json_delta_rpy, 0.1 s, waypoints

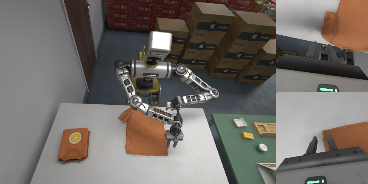R 534 152 922, 42 0 -91, 0 -100 0, 33. L 238 188 922, -28 0 -96, 0 -100 0, 37. Base. Camera 838 -180 1892, -62 9 -78, 2 99 10

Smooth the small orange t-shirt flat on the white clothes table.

{"right": {"position": {"x": -0.1, "y": 0.1, "z": -31.8}, "rotation": {"roll": 0.1, "pitch": -0.2, "yaw": 0.4}}, "left": {"position": {"x": 0.0, "y": 0.1, "z": -31.7}, "rotation": {"roll": -0.1, "pitch": -0.2, "yaw": -0.3}}, "base": {"forward": 0.2, "left": 0.0, "turn_left": 0.0}}
